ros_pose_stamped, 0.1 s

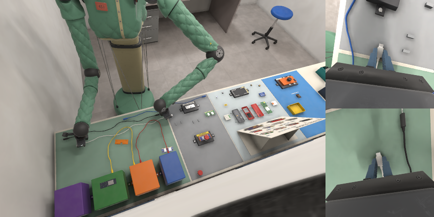R 772 -261 839, 14 -38 -92, -95 -32 -1, 16. L 562 369 838, -12 38 -92, 95 31 1, 16. Base. Camera 1122 243 1949, -49 6 -87, 4 100 5
right_pose: {position: {x: 0.7724, y: -0.2610, z: 0.8389}, orientation: {x: 0.795, y: -0.571, z: 0.168, w: 0.115}}
right_gripper: {position: 0.0158}
left_pose: {position: {x: 0.5622, y: 0.3688, z: 0.8385}, orientation: {x: -0.576, y: -0.792, z: -0.122, w: 0.162}}
left_gripper: {position: 0.0158}
base: {forward: 0.0000, left: 0.0000, turn_left: 0.000}

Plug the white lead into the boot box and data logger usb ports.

right_pose: {position: {x: 0.7718, y: -0.2608, z: 0.8583}, orientation: {x: 0.803, y: -0.561, z: 0.179, w: 0.094}}
right_gripper: {position: 0.0002}
left_pose: {position: {x: 0.5626, y: 0.3689, z: 0.8585}, orientation: {x: -0.588, y: -0.784, z: -0.135, w: 0.145}}
left_gripper: {position: 0.0002}
base: {forward: 0.0000, left: -0.0001, turn_left: 0.000}
